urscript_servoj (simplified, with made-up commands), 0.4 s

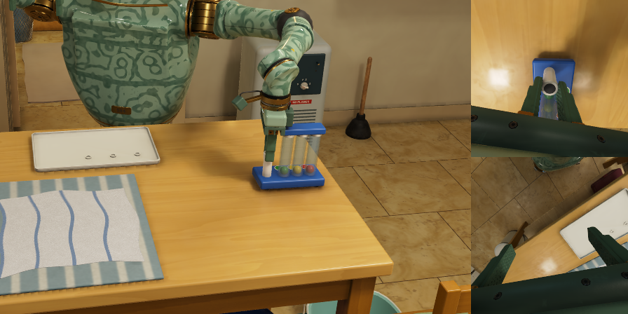R joints 150 39 -90 108 -95 132 -154, 380 -158 304, 0 0 -100, 0 100 0, 110. L joints 128 56 -118 68 138 -105 143, 582 470 87, 1 -1 -100, -98 -19 -1, 22. Torso joints 216. Base. Camera 2200 564 938, -88 -9 -47, -14 99 7
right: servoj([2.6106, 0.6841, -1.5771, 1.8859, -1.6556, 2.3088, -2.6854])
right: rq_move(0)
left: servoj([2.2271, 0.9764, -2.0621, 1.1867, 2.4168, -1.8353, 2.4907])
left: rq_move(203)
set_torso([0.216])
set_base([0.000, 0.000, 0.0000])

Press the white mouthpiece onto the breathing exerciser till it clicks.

right: servoj([2.6091, 0.6853, -1.5768, 1.8878, -1.6555, 2.3075, -2.6840])
left: servoj([2.2301, 0.9725, -2.0623, 1.1856, 2.4193, -1.8405, 2.4951])
left: rq_move(255)
set_base([0.000, 0.000, 0.0003])
